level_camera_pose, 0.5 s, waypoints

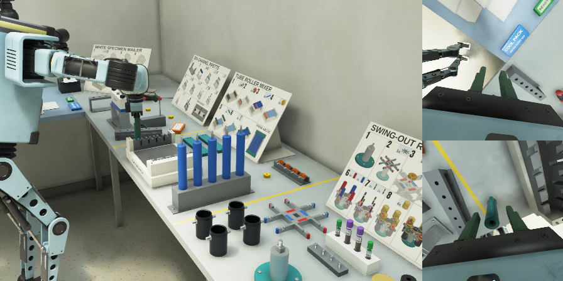R -311 624 1661, 0 100 -1, 20 -1 -98, 58. L -748 515 2108, -1 100 0, 65 1 76, 30. Base. Camera 1508, 0 38 93, 100 0 0
R422656665500600499520499402058 L313629777499600500565501576030 B500500500

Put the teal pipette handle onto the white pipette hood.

R422656665500600500519500402018
